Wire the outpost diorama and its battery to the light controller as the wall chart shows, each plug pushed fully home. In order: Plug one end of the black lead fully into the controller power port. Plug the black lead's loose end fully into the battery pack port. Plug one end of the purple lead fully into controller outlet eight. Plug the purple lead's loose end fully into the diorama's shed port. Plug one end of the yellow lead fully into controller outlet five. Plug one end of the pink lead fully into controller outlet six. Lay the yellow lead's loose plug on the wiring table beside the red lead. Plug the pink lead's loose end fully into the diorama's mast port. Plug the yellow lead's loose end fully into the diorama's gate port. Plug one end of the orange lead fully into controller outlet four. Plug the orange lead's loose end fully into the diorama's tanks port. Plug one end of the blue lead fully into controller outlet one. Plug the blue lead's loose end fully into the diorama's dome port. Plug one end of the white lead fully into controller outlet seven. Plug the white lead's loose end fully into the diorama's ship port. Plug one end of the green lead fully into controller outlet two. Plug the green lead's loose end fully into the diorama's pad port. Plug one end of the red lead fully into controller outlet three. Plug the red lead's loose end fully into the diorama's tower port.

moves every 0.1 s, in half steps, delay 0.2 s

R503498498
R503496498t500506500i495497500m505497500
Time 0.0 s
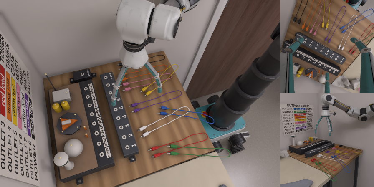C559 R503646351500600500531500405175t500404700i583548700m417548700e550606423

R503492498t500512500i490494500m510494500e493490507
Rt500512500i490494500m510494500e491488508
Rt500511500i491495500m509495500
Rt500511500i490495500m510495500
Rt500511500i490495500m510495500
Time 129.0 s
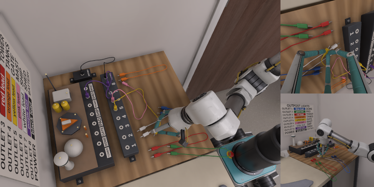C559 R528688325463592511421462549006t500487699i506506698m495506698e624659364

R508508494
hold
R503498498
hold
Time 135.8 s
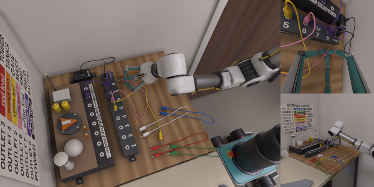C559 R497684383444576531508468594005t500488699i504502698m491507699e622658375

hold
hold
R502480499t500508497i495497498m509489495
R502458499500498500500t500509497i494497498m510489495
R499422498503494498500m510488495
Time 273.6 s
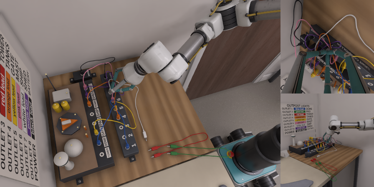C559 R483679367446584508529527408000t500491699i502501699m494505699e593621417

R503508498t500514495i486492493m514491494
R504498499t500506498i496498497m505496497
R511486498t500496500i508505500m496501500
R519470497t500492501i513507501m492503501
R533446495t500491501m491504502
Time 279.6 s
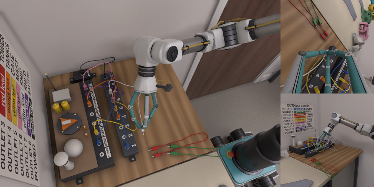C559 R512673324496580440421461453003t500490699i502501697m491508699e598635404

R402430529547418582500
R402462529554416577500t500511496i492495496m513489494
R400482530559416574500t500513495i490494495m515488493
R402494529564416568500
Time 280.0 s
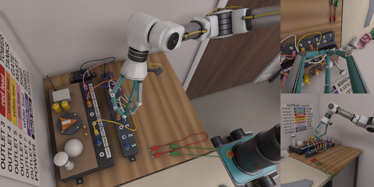C559 R495655330480587455473451417003t500490699i502501697m491508699e586621405

R405500530566418564500
R418514525562428553500
R437536520550444539500
R462566511531466525500
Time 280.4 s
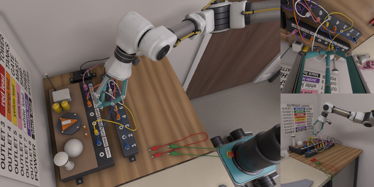C559 R475654337461588473536488408002t500491699i501501696m491508699e579613403

R483586504
R500582500
R503562498t500508497i495497498m510491495
R503536498501500502500
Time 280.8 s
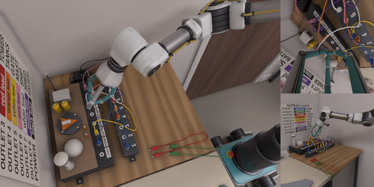C559 R465664340452586482559516421002t500491699i501501696m491508699e578613401

hold
Rt500509497
hold
hold
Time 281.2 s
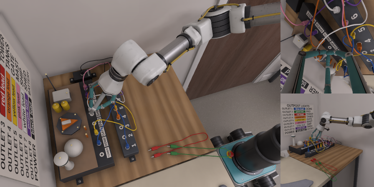C559 R465673340451585482559517421003t500490699i501501696m491508699e580616400

R504498499
R506502501497500499500
R506504501
R503504501
R502504499
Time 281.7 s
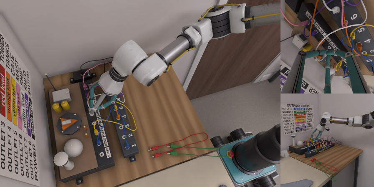C559 R466673340451585482559517421003t500490699i501501696m491508699e580617400

R503504498
R504506499
R504506499
hold
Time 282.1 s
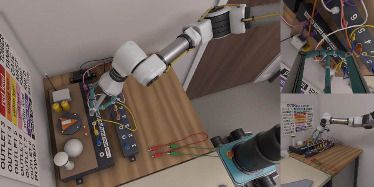C559 R466674340451585481559516421003t500490699i501501696m491508699e580617401

hold
hold
R502500499502500496500
R499502498504500492500
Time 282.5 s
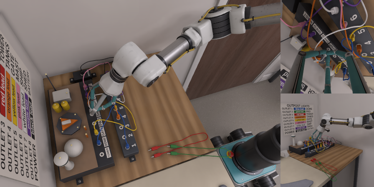C559 R466675341451585481559516421003t500490699i501501696m491508699e581617401

R501504497503500493500
R503506498
R504508499t500510497i493496498m512490495
R504508499t500512496i492495497m514489494
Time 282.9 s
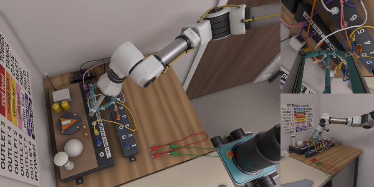C559 R465676340454587482559515421002t500490699i501501696m491508699e579616399

Rt500513495i490494495m516488493
hold
hold
Ri491495496
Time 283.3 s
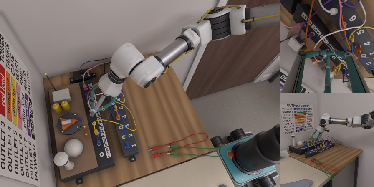C559 R466677341454587482559515421002t500491698i500500696m491508699e579617398

hold
R502498499
hold
hold
hold
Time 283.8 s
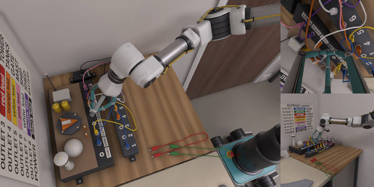C559 R466677341454587482559515421002t500491698i500500696m491508699e579617398

hold
Rt500509497i495497498m512490495
Rt500502499i504502501m504495498
Rt500495501i512506503m497499500
Rt500494501i513507503m496499501
Rt500495501i510506503m496499501
Rm497500501
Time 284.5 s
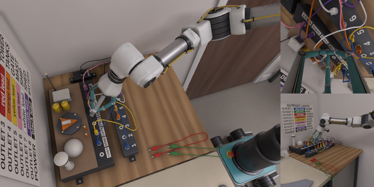C559 R466677341454587482559515421006t500489699i504502697m490508699e579617398

Ri501501500m499500500
Rt500501500
R501490497506498501500
R499482496511498502500
R497476492515496504500
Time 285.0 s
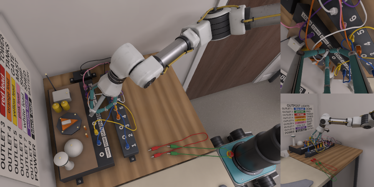C559 R466677341454587482559515421018t500484700i514508699m486507700e579617398

R499476491515496504500t500499500
R501480494
hold
R502494499
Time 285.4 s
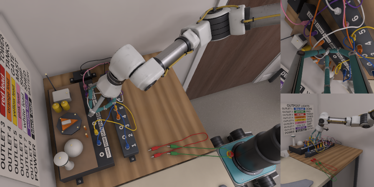C559 R465674340453587488561522424018t500485699i514508699m486507700e578615396

R502498499501500502500t500502500i499499500m502499500
Rt500505500i496498500m505498500
hold
Rt500505500i496498500m505498500
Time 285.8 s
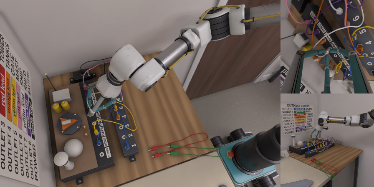C559 R465673340452587489561524424018t500485699i514508699m486507700e577615396

Rt500505500i496498500m504497500
Rt500505500i496498500m504497500
Rt500499500i496498501m500499500
Rt500499499i500499500
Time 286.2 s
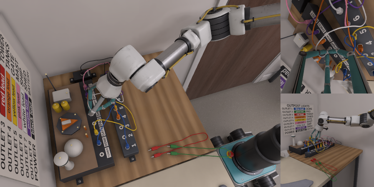C559 R465673340452587490561525424007t500490700i509506699m491505700e577615396

Rt500507497i495496497m508495496
Rt500513496i489493494m515492494
Rm515492494
R504502499
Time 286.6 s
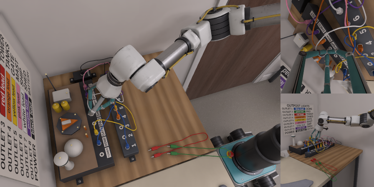C559 R465673340452587490561524424005t500491699i507504699m491505700e578615396

R504510499t500506498i495497498m509494496
R506516501
R506520501
R508524502
